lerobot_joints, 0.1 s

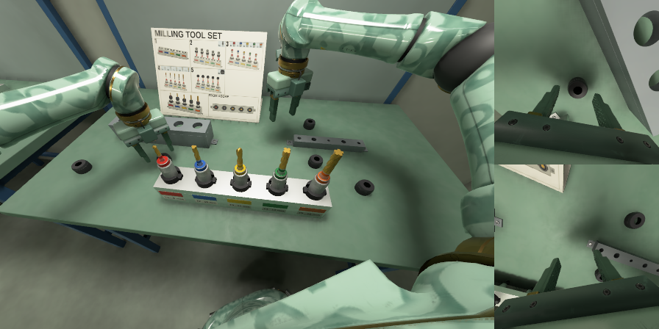R joints 119 45 -101 88 136 -110 70, 574 -269 123, -1 1 -100, 13 -99 -1, 62. L joints 106 22 -96 74 -120 104 -140, 607 120 51, 1 0 -100, 34 -94 0, 62. Torso joints 213. Base. Camera 195 -25 420, 59 -20 -78, -32 -95 0
{"right_j1.pos": 118.7, "right_j2.pos": 44.8, "right_j3.pos": -100.8, "right_j4.pos": 87.6, "right_j5.pos": 136.3, "right_j6.pos": -109.8, "right_j7.pos": 69.8, "right_grip.pos": 56, "left_j1.pos": 106.1, "left_j2.pos": 21.7, "left_j3.pos": -95.5, "left_j4.pos": 74.3, "left_j5.pos": -119.6, "left_j6.pos": 103.6, "left_j7.pos": -140.0, "left_grip.pos": 57, "t1.pos": 213.0, "forward.pos": 0.0, "left.pos": 0.0, "turn_left.pos": 0.0}

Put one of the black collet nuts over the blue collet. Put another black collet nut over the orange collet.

{"right_j1.pos": 114.8, "right_j2.pos": 48.4, "right_j3.pos": -99.6, "right_j4.pos": 82.8, "right_j5.pos": 132.6, "right_j6.pos": -109.0, "right_j7.pos": 61.4, "right_grip.pos": 56, "left_j1.pos": 106.1, "left_j2.pos": 21.9, "left_j3.pos": -95.4, "left_j4.pos": 74.6, "left_j5.pos": -119.7, "left_j6.pos": 103.4, "left_j7.pos": -139.8, "left_grip.pos": 57, "t1.pos": 213.0, "forward.pos": 0.1, "left.pos": 0.1, "turn_left.pos": 0.0}
